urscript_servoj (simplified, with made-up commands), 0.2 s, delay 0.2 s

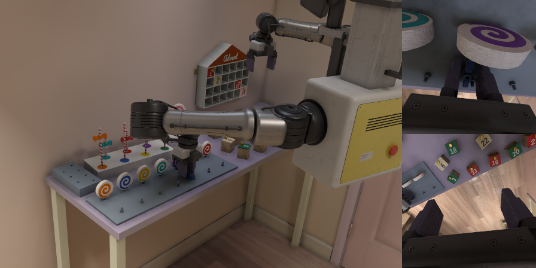R joints 113 20 -94 84 -69 96 -116, 544 -59 348, 0 0 -100, 0 -100 0, 94. L joints 94 67 -119 122 77 -67 71, 400 336 32, 0 0 -100, 24 -97 0, 27. Torso joints 339. Base. Camera -728 986 764, 78 -48 -41, -50 -86 7
right: servoj([1.9660, 0.3533, -1.6411, 1.4580, -1.2096, 1.6792, -2.0302])
right: rq_move(0)
left: servoj([1.6463, 1.1760, -2.0838, 2.1297, 1.3497, -1.1779, 1.2313])
left: rq_move(183)
set_torso([0.339])
set_base([0.000, 0.000, 0.0000])

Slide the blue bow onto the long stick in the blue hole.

left: servoj([1.6273, 1.1696, -2.0870, 2.1205, 1.3342, -1.1627, 1.2362])
left: rq_move(226)
